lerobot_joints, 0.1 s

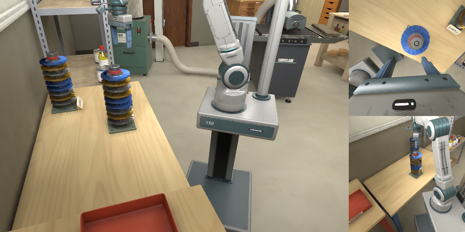R joints 72 17 -14 84 4 80 117, 118 -494 442, 0 0 -100, -41 -91 0, 80. Torso joints 509. Base. Camera 1102 27 730, -82 -23 -52, -28 96 1
{"j1.pos": 72.5, "j2.pos": 17.2, "j3.pos": -14.1, "j4.pos": 83.7, "j5.pos": 4.2, "j6.pos": 79.6, "j7.pos": 117.5, "grip.pos": 72, "t1.pos": 508.8, "forward.pos": 0.0, "left.pos": 0.0, "turn_left.pos": 0.0}

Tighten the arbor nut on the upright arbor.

{"done": true}
